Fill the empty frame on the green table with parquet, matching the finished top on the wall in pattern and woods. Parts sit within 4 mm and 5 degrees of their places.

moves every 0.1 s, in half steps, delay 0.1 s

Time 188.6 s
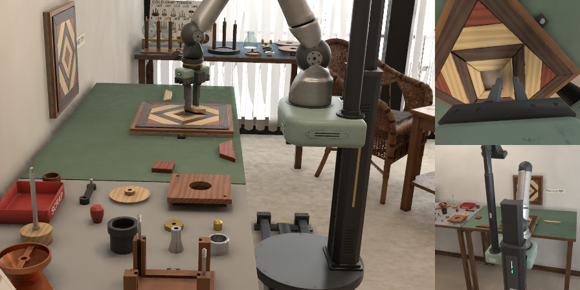C519 R486633721500600500570500571024e541508746

hold
R500502500504500502500
R502506502507500507500
R502510500511500511500
R502508498509500511500
R504504496505500506500
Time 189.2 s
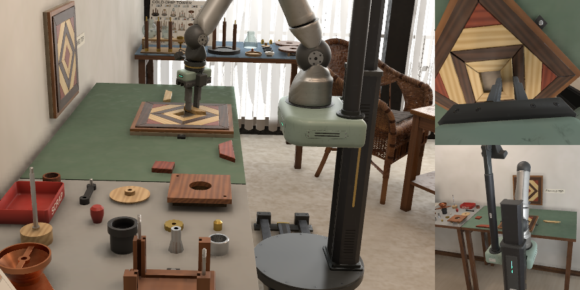C519 R486635721493600507570500571024e542507742

R508502499500500500500
R506506499495500494500
R502510500491500489500
R500510502489500489500
R500506502493500493500
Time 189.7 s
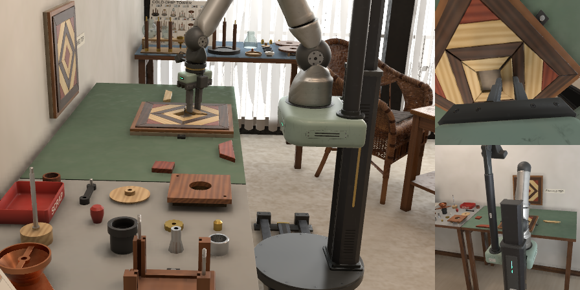C519 R487637721499600502570500571024e540508745

R500502500496500498510
R500500500500500500506
R500500500500500500500
hold
hold
